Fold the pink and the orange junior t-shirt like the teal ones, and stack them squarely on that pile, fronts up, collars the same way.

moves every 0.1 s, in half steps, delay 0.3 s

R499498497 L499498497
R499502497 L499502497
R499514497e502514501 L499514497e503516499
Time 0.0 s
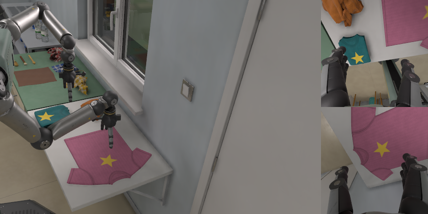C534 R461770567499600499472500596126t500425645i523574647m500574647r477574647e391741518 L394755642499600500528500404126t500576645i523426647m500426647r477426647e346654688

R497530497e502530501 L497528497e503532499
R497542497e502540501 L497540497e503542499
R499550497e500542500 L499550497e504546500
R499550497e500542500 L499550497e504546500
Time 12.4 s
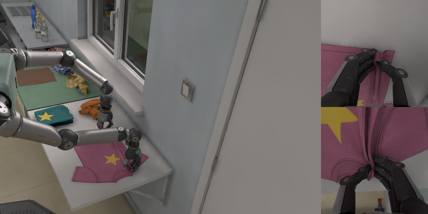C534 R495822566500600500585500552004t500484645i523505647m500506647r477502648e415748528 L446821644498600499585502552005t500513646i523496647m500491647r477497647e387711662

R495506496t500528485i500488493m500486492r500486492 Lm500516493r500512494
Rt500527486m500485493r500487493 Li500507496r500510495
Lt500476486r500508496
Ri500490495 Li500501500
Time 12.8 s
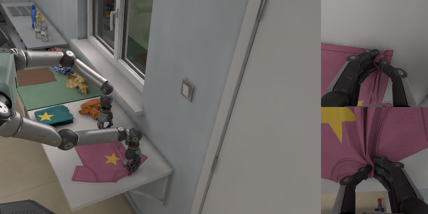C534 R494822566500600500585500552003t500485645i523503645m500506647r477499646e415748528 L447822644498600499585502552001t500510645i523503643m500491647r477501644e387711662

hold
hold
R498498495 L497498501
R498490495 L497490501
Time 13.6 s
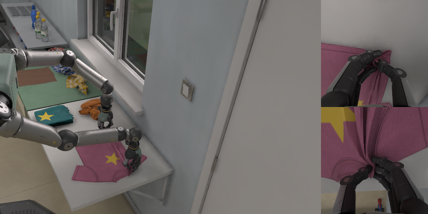C534 R494821566499600500585501552003t500486645i523502645m500507647r477499646e414749528 L447821644498600499586503552000t500508644i523507641m500490647r477502644e387711662

R498448493501500496500 L500448500503500497500
R501448492502500494500 L500450500505500493500
R500446494503502492500 L502448501506500489500
R496446492506502489500 L502446501506502489500
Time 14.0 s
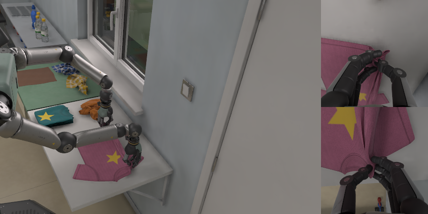C534 R494812566501600501585499552003t500486645i523501645m500507647r477499646e413751526 L447811645500600500585500552000t500507644i523507641m500489648r477502644e385706666

R496446492507502486500 L503446499507502488500
R497448490507500486500 L503448499509502486500
R499448491509500486500 L502450501509500486500
R497448490510502484500 L504448500510500484500
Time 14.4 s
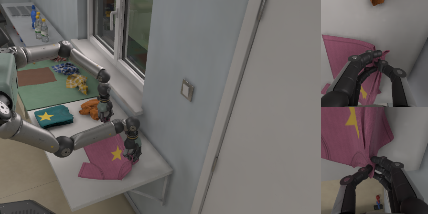C534 R494800565507600504586492551003t500486645i523502645m500507647r477499646e412754523 L448800645508600504586491551000t500507644i523508640m500489648r477502644e381700670

R496448492508502484500 L502448501508502484500
R496450492508502484500 L502448501508502484500
R499454491507502486500 L502454501509500488500
R499462491507502488500 L504462500506500489500e495478502
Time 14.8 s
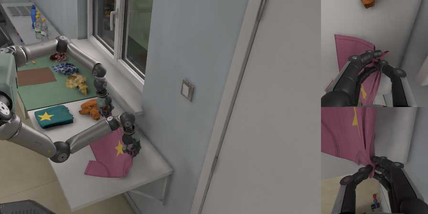C534 R494791564517598510585480550003t500487644i523502645m500507647r477499646e409759518 L449791645517598510585480550000t500507644i523508640m500489648r477502644e377695673

R500472494505502491500 L503472499505500491500
R500480494504500495500 L500480500504500495500
R500488496 L499488502503500497500
R500494496501500498500
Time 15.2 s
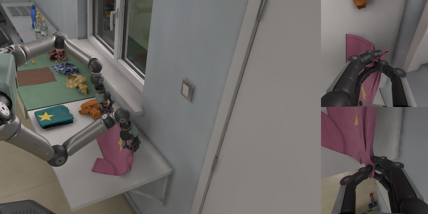C534 R494781563528595515582468547003t500487644i523502645m500508648r477499646e407762515 L450780646528595515582468547000t500507644i523508640m500489648r477502644e374690676

L496500499500500500500
L496500499
hold
hold
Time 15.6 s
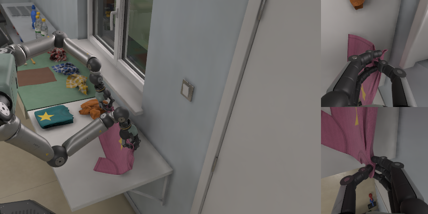C534 R494779563530594516582466546003t500487644i523502645m500508648r477499646e407762515 L451778646530594516582466546000t500507644i523508640m500489648r477502644e373689676

hold
hold
hold
hold
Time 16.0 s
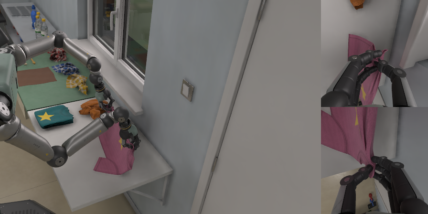C534 R494779563530594516582466546003t500487644i523502645m500508648r477499646e407762514 L451778646530594516582466546000t500507644i523508640m500489648r477502644e373689676

R502492494501502498500 L501494498503502499500
R502484494504506495500 L503486499503504497500
R503474492505506493500 L505476498504504495500
R502466490505506491500 L507468498505506491500
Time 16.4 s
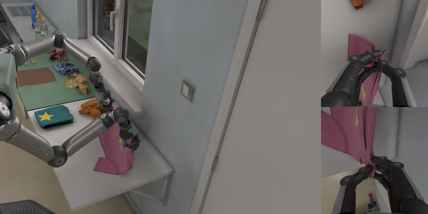C534 R494779563530594516582466546003t500487644i523502645m500508648r477499646e407762514 L451778646530594516582466546000t500507644i523508640m500489648r477502644e373689676

R504458489507506488500 L512460496507506488500
R504454489507506486500 L515454495507504488500
R505450487506506485500 L517452495507504488500
R505450487505506487500 L518450496507504486500
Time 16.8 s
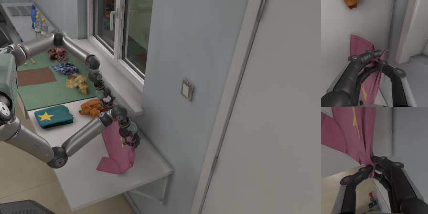C534 R495773563536591518582460541003t500487644i523502645m500508648r477499646e407762513 L453773646536592518582460541000t500507644i523508640m500489648r477502644e372687677

R505450487507506488500 L520450497507504486500
R505452487507506486500 L520452497505504487500
R507450488506506485500 L520452497505506487500
R505452487505506487500 L520454497507506488500
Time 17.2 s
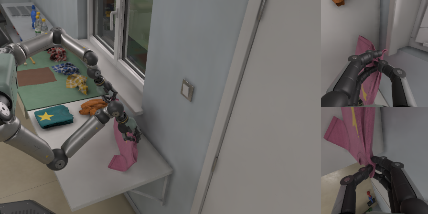C534 R496763561546587521579450536003t500487644i523502645m500508648r477499646e409762510 L457763645546586521579450536000t500507644i523508640m500489648r477502644e371684677

R505452487504506489500 L522454498507506488500
R506452485504506489500 L525452496504506489500e500480496
R506452485504508489500 L525454496504506489500
R506454485504508489500e521484482 L525454496504508489500
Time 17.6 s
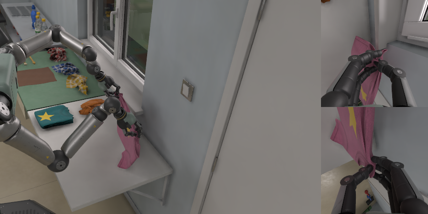C534 R497753559555581522575441530003t500487644i523502645m500508648r477499646e410762507 L462753645554581522575441531000t500507644i523508640m500489648r477502644e370681677

R503454486504508489500e521482482 L527456497503508491500
R503456486503508491500e520484482 L529456498503508491500
R503462486503508492500e518484485 L525464496503508492500
R503470486503506492500e516486487 L520470497501506492500
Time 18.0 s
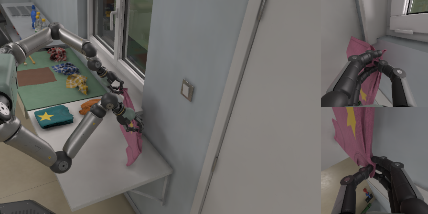C534 R499743557562575521571434525003t500488644i523502645m500508648r477499646e414759503 L468743644562576521572435525000t500507643i523508640m500489648r477502644e369677677

R502476490502504494500e512490492 L517476495500504494500
R501482492501504496500e508492496 L511484498501504496500
Re504494500 L505490498
Rt500524487 L500496500
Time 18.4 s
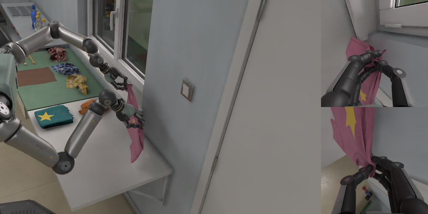C534 R499736555567571520568430520003t500488644i523502645m500508648r477499646e418756499 L474736643567572519569430520000t500507643i523508640m500489648r477502644e369675676

hold
hold
hold
hold
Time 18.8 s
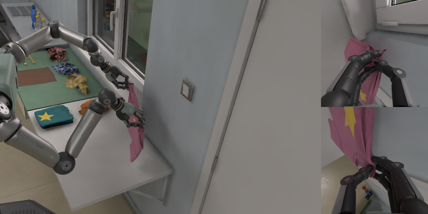C534 R499734554568571519568429518003t500488644i523502645m500508648r477499646e419754497 L475734643568571519568429518000t500507643i523508640m500489648r477502644e369675676

hold
hold
hold
hold
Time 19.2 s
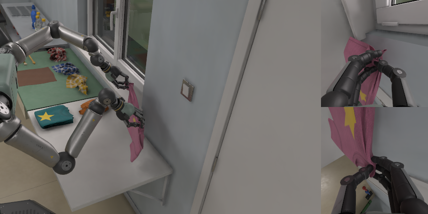C534 R499734554568571519568429518003t500488644i523502645m500508648r477499646e419754497 L475734643568571519568429518000t500507643i523508640m500489648r477502644e369675676

R497504497498502499500 L496506499
R491510497 L496512499
R485516494498504499500 L496520500500502500500
R479522494500506500500 L493524502500506500500
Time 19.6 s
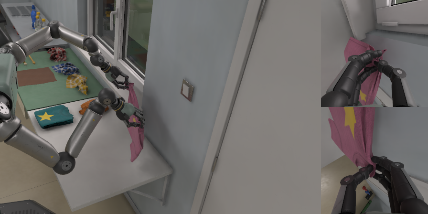C534 R499734554568571519568429518003t500488644i523502645m500508648r477499646e419754497 L475734643568571519568429518000t500507643i523508640m500489648r477502644e369675676

R472530494500508500500 L491530501498508499500
R466532494500508500500 L491532501498508499500
R462530494500510500500 L492534504500508500500
R460530494500512500500 L492532504500510500500
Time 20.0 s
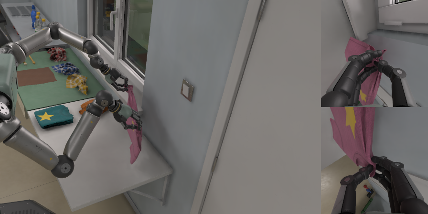C534 R496739554569571516569429517003t500488644i523502645m500508648r477499646e419755493 L474739643569571517569429517000t500507643i523508640m500489648r477502644e368677678

R460530494500512500500 L492530504500512500500
R459528496500510500500 L492530504500512500500
R456528497499510502500 L490530503500510500500
R459530496499510502500 L487530501500508500500
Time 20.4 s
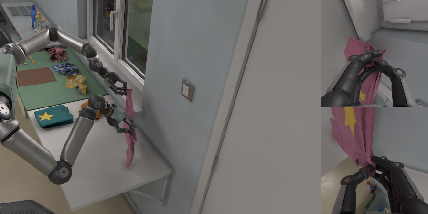C534 R488746553570570510569429512003t500488644i523502645m500508648r477498645e419754483 L473746644570571511570429512000t500506643i523508640m500489648r477502644e364681680

R461530496500508500500 L485530501500508500500
R459532496500506500500 L480532501500508500500
R459534496502506501500 L477534500
R461532496 L472534500500504500500
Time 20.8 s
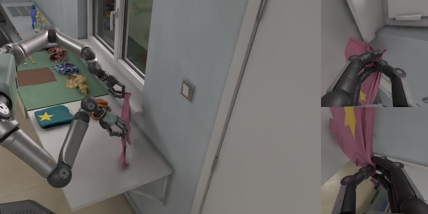C534 R480751553571571506570429507003t500488644i523502645m500508648r477497645e421751475 L471751644570571507571430507000t500506643i523508640m500489648r477502644e361685683

R463532497499504502500 L470534500
R463534497 L468534499499502502500
R463534497499502504500 L468534499e487508506
R462534494 L467534498499502502500
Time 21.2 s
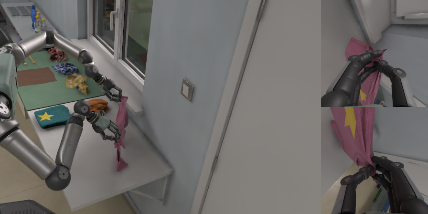C534 R471759552571570504570429504003t500488644i523502645m500508648r477497645e421748470 L466760644570571504571430504000t500506643i523508640m500489648r477502644e357689685

R461532496500502504500 L467532498499502504500
R461530496500502504500 L464532499
R461534496 L464534499500500504500
R461534496499500504500 L464534499
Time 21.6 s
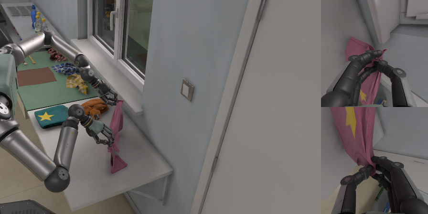C534 R463767552570572502572430503003t500488644i523502645m500508648r477497645e421748467 L459767644569572502572431503000t500506643i523508640m500489648r477502644e352691687

R463532497500500504500 L464534499500500504500
R461532496500502504500 L462534499
R461534496499502504500 L463532497499500504500
R463532497499500504500 L462534499499500504500
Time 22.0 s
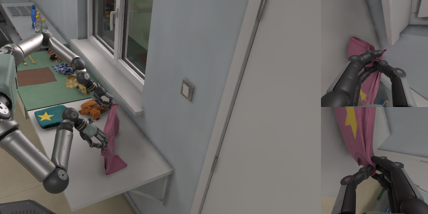C534 R456773552568573502573432503003t500488644i523502645m500508648r477497645e420747465 L453773644567574502574433503000t500506643i523508640m500489648r477502644e349694689

R463532497500500504500 L464534499500502504500
R461534496500500504500e496502500 L464534499500500504500
R461534496500500504500e497500501 L462532499500500504500
R463534497500500504500 L463532497499500504500
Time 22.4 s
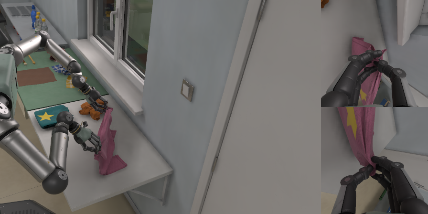C534 R448780552566575501575434502003t500488644i523502645m500508648r477497645e420748464 L445780644565576502576435503000t500506643i523508640m500489648r477502644e344697690

R461534496499500504500 L460536498499500504500
R461534496499500504500 L462534499499500504500
R463534497500500504500 L462534499500500504500
R463534497500500504500 L462534499
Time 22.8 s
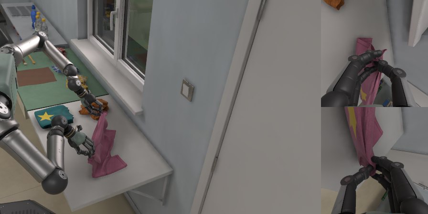C534 R439788552563578501578437502003t500488644i523502645m500508648r477497645e420748464 L437788644563578501578437502000t500506643i523508640m500489648r477502644e340700691

R463534497500500504500 L462534499500500504500
R463532497500500504500 L460534498
R461534496499500504500 L462534499499498504500
R461534496498500506500 L460534498500498504500e489508502
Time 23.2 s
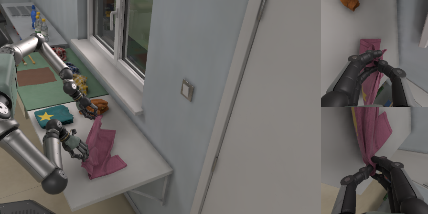C534 R432795551561579501579439502003t500488644i523502645m500508648r477497645e419749465 L430795643561579501579439502000t500506643i523508640m500489648r477502644e336702691

R463532497 L462532499500500504500e491504501
R461534496500500504500 L462534499
R463534495500500504500 L462534499500500504500
R462534494500500504500 L460534498500500504500
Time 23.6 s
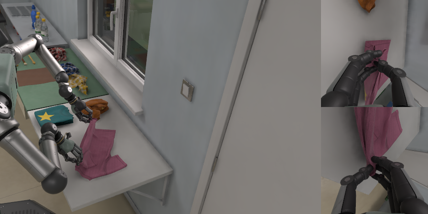C534 R423803551558581501581442502003t500488644i523501645m500508648r477497645e418750467 L421803643558582501582442502000t500506643i523508640m500489648r477502644e333705691

R461534496500500504500 L462532499499500504500
R463534497500500504500 L462534499499500504500
R467528496499500504500 L467528498501500503500
R472524496499500504500 L471524498501500503500e490514498
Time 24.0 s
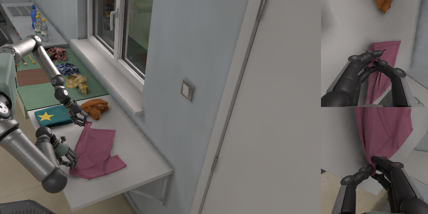C534 R415810551556583501583444502003t500488644i523502645m500508648r477496645e418751469 L413811643555583501583445502000t500506643i523508640m500489648r477502644e330706692

R480518497 L479516499e490512498
R486512497 L485512499e494510498
R492506497499500502500 L492506499499498502500
hold
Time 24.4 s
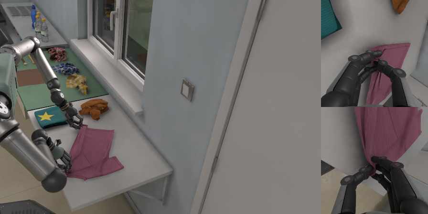C534 R409816551554584501584446502003t500488644i523502645m500508648r477496645e417754471 L406817643553585501585447502000t500506643i523508640m500489648r477502644e327709691

L499498497500500500500
hold
L498498499
Rt500523487r500491495 Lt500480488
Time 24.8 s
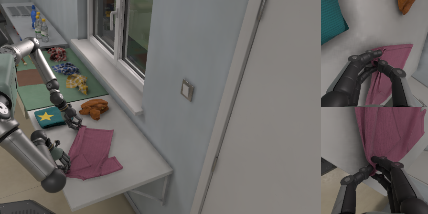C534 R407818551553585500585447502003t500488644i523502645m500508648r477496645e416755472 L405818643553585501585447503000t500506643i523508640m500489648r477502644e326710691

Rt500515492i500498498m500490495r500500498 Lt500488493i500493503m500512495r500499499
Rt500499498i500512501m500505498r500514501 Lt500506499i500479505m500498497r500485501
Rt500487500i500520501m500513498r500520501 Lt500518501i500473505m500488498r500476502
Rt500484501i500522501m500516499r500526502 Lt500521502m500487499r500478502
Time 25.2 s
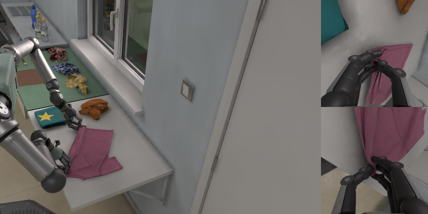C534 R407818551553585500585447502003t500488644i523502645m500508648r477496645e416755472 L405818643553585501585447502000t500506643i523507640m500489648r477502644e326710691

Rt500484502i500517501m500514500r500521501 Lt500519502i500483502m500487500r500481501
Rt500492501i500508501m500507500r500512501 Lt500510501m500494500r500491500
Rm500502500 Lt500504500r500496500
Rt500500501i500499500
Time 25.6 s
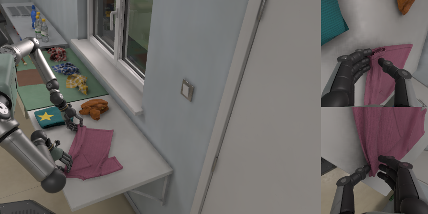C534 R407818551553585500585447502024t500478644i523520646m500520646r477517646e416755472 L405818643553585501585447503024t500520644i523483645m500479646r477481646e326710691

Rt500501500i500499500 Lt500499500m500501500r500501500
Rr500499500
hold
hold
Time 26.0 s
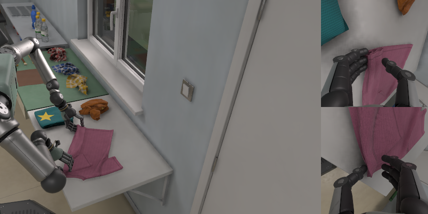C534 R407818551553585500585447503034t500473645i523525647m500525646r477525646e416755472 L405818643553585501585447503034t500527645i523476646m500475646r477475646e326710691

hold
hold
hold
R497498497
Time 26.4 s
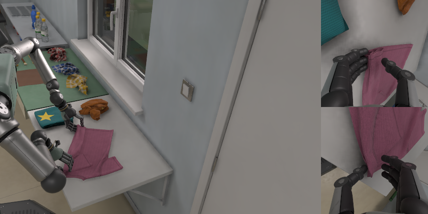C534 R407818551553585500585447503033t500474645i523525647m500524646r477524646e416755472 L405818643553585501585447503033t500526645i523476646m500476646r477475646e326710691

R492498497502500501500 L492496499
R485496499504500501500 L485494499502500501500
R479490499 L481488499
R477480498501500503500 L479480499501500503500
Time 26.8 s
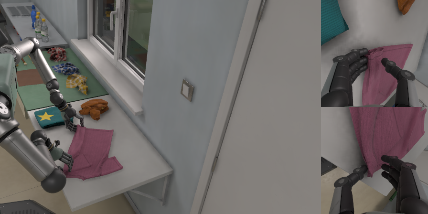C534 R407818551553585500585447502033t500474645i523525647m500524646r477524646e416755472 L405818643553585501585447503033t500526645i523476646m500476646r477475646e326710691

R484468498500500506500e493504495 L485468501500500506500
R490458498498500510500e483510487 L492456499500500511500
R494454498499500515500e473518480 L497450497501500515500
R499452497500500517500 L501452496499500519500
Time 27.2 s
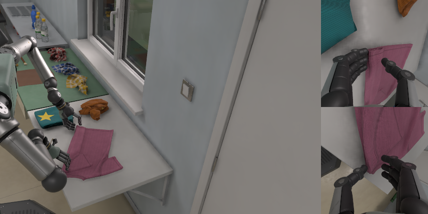C534 R403815551551586502586449502033t500474645i523525647m500524646r477524646e417755472 L401815643551586501586449502033t500526645i523476646m500476646r477475646e322708692

R503452497499500519500 L503452497499500521500
R505454498499500519500 L504452500501500522500
R503466497501500515500 L502464501500500517500
R500478500501500509500 L501476498500500511500
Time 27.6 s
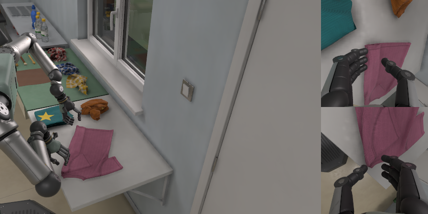C534 R402806551542591501591458502033t500474645i523525647m500524646r477524646e411758469 L400806643543590501590457502033t500526645i523476646m500476646r477476646e323704692

R495480507502498507500e444540501 L501482498501500509500
R499482504500500506500e385568494 L503482497502500507500
R501490492e379562494 L501484496500500506500
R503496491e415536499 L500482496500500506500
